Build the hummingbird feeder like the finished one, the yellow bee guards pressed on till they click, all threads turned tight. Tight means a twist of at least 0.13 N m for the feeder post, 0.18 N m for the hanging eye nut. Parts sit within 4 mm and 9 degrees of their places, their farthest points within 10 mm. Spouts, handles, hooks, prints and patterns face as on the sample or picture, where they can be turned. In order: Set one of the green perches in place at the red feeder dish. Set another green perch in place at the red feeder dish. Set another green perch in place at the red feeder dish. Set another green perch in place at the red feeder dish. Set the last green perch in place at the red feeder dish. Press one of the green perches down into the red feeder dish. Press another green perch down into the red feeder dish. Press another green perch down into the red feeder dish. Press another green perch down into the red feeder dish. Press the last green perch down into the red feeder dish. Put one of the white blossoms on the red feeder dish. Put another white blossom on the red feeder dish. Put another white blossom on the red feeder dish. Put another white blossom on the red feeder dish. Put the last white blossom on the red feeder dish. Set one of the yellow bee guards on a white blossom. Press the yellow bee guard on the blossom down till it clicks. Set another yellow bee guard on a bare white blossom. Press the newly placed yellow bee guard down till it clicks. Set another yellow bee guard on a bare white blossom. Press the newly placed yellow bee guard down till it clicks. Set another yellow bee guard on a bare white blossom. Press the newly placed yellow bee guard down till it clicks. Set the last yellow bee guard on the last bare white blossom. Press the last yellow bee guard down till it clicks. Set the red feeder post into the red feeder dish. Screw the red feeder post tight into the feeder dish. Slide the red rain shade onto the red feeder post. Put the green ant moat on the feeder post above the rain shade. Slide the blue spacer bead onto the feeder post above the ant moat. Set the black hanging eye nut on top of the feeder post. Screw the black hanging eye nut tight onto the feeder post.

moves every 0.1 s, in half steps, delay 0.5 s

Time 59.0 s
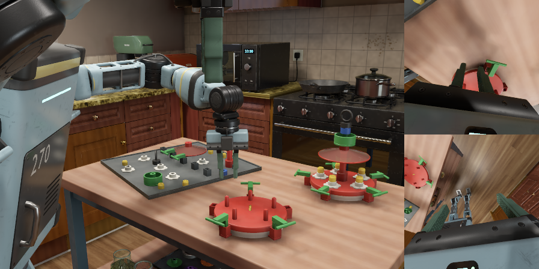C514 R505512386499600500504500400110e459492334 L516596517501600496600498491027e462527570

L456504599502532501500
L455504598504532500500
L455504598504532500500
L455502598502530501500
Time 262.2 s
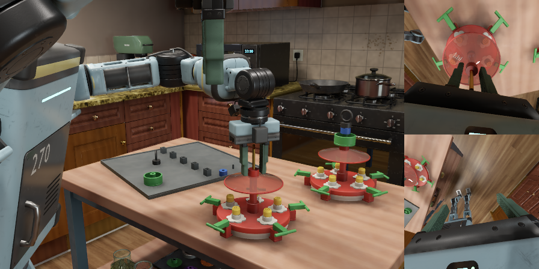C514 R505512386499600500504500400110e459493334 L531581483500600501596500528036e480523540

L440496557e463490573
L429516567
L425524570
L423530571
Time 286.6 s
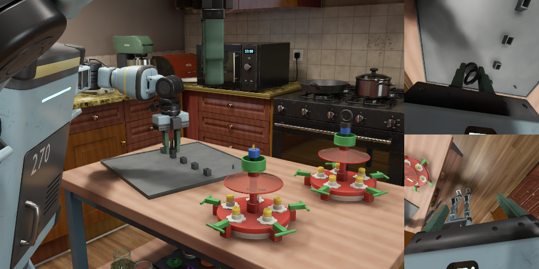C514 R505512386499600500504500400110e459493334 L474593568499600501585501553028e404531595

L557464411500514500500
L558464412500514500500
L558464412498514499500
L556464413498514499500e579472439
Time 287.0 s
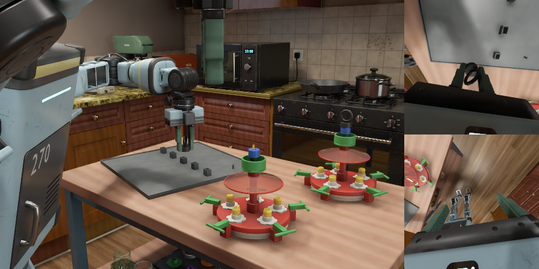C514 R505512386499600500504500400110e460493334 L487585549499600500590501543028e424527592

L557464411500516500500e576470431
L558464412501516498500e572472427
L558464412500514500500e567478422
L558466414500514500500e562482418
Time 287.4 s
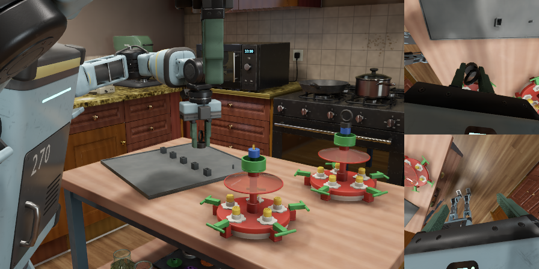C514 R505512386500600500504500400110e460493334 L499577530499600501595501532028e445521583

L556462413499516497500e556480413
L555468415499514497500e548484412
L553476420500514500500e541488413
L540490439500510500500
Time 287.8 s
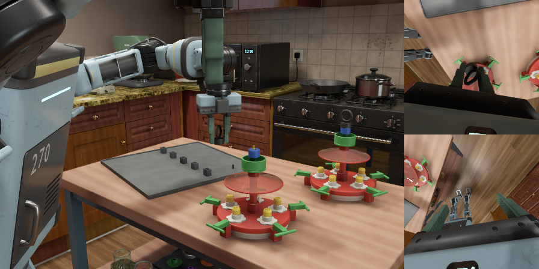C514 R505512386500600500504500400110e459492334 L512569511499600501598501521028e462515568

L525500463501506498500
L512498483
hold
hold
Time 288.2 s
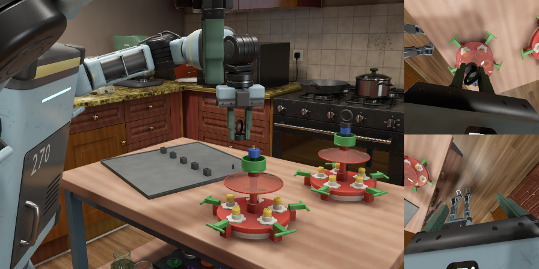C514 R505512386500600500504500400110e459492334 L524562493499600501599501511028e474511549

hold
L502506501497500501500
L502510501496500500500
L501510503
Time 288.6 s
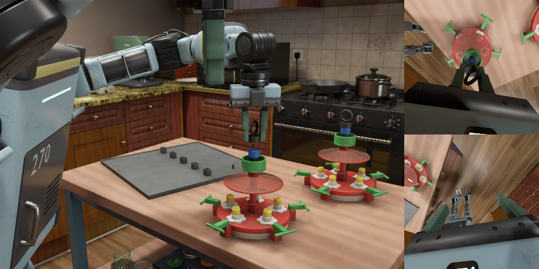C514 R505512386499600500504500400110e459492334 L530560483499600501600501505028e479511539

L499510502
L498514499
L500514500
L500518500
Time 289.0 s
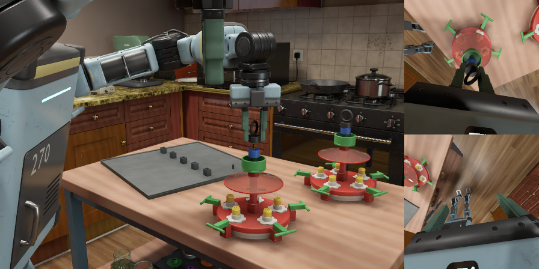C514 R505512386499600500504500400110e459493334 L530561483499600500600501505028e479511539

L500522500
hold
L500524500
hold
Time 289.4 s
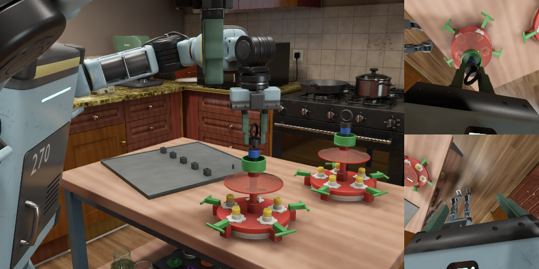C514 R505512386500600500504500400110e459492334 L531562484500600499600500505028e479512540

hold
hold
hold
L502504501500530500500
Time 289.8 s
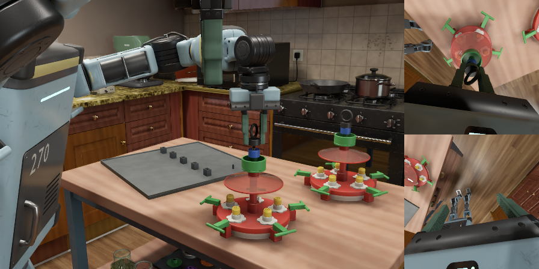C514 R505512386499600500504500400110e460493334 L530564484499600499600501505028e479513540

L500504500500562500500
L502504501501582498500e501504498
L502504501501590498500
L502504501501596498500
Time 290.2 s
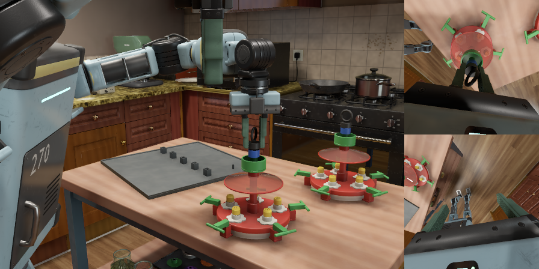C514 R505512386500600500504500400110e459493334 L530565483499600499600501505027e479514540

L500504500499598497500e501506503
L502504501499596497500
L502504501499596497500
L500504500497598497500
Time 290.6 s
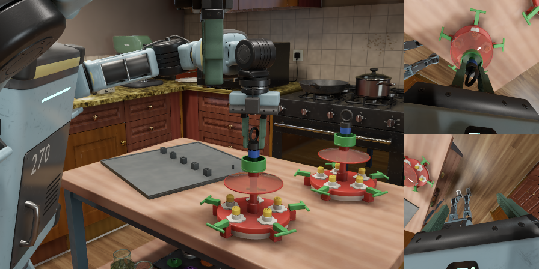C514 R505512386499600500504500400110e459492334 L530565483499600499595501468026e479515540

L500504500497598497500e499504506
L500504500497596497500
L500504500497596497500
L500504500496588498500
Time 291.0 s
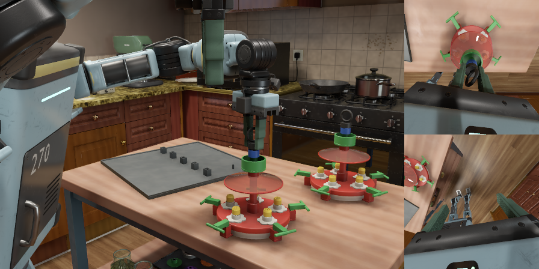C514 R505512386499600500504500400110e459493334 L530565483498600499551500414026e480516540

L500502500496574498500e498502504
L500502500498544499500
hold
hold
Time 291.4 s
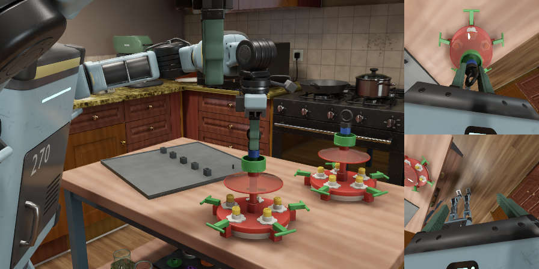C514 R505512386499600500504500400110e460493334 L530565483498600500483500401026e480517540

hold
L502502501498500499520
hold
L500500500
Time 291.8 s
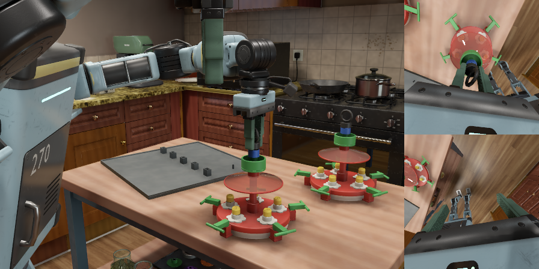C514 R505512386500600500504500400110e459492334 L530565483499600500437499423026e480518540

hold
L500498500498494499500
L500498500499466502500
L500500500499436502500
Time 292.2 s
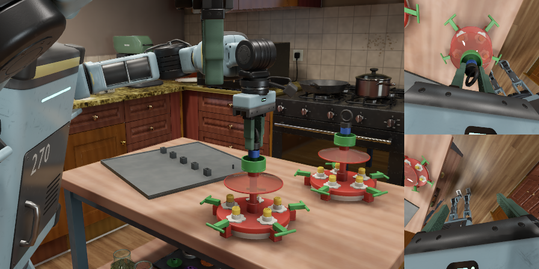C514 R505512386499600500504500400110e459492334 L531565483499600500436499423035e480518540

L500502500501412503500
L500500500501398503500e498490499
L500500500502392501500
L500500500502392501500
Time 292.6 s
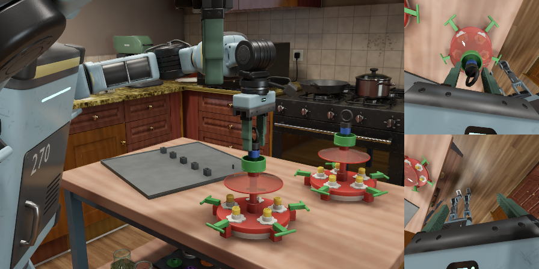C514 R505512386500600500504500400110e459492334 L531565483499600499437499422046e480518540

L500502500499392502500e500492500
L500500500499392502500
L500500500501392503500
L500500500501392503500e499490497
